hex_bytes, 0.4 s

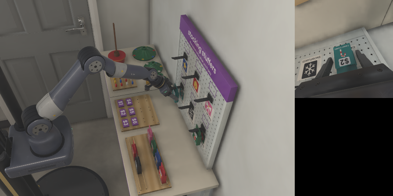R 143 1046 1080, 63 77 15, -23 0 97, 72. Base. Camera 1177, 0 71 71, 100 0 0

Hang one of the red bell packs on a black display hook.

9517B05BD7CE80278A693800800800
